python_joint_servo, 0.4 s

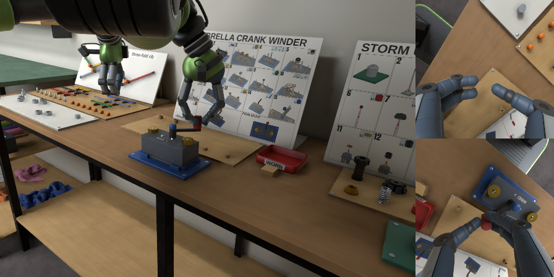R joints -33 3 91 -37 -91 -96, 457 -47 104, -3 4 -100, -61 79 5, 9, tips 0 -14 145, 12 8 145, -12 15 147. L joints -3 -10 106 -25 -64 -139, 458 246 110, 0 1 -100, 83 55 1, 20, tips 0 19 130, 12 -18 130, -12 -18 130. Torso joints 720. Base. Camera -50 -405 302, 78 51 -37, 56 -82 5
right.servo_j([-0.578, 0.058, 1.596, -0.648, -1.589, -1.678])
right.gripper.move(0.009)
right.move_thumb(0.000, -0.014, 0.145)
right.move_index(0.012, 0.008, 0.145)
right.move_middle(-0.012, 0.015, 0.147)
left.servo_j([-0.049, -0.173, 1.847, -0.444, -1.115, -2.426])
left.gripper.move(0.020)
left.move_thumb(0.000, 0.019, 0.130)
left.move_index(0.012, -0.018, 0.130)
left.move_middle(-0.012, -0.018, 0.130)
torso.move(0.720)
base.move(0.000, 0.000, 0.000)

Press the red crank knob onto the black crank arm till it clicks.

right.servo_j([-0.624, 0.139, 1.494, -0.668, -1.620, -1.646])
right.gripper.move(0.000)
right.move_thumb(0.000, -0.010, 0.144)
right.move_index(0.012, 0.010, 0.146)
right.move_middle(-0.012, 0.005, 0.144)
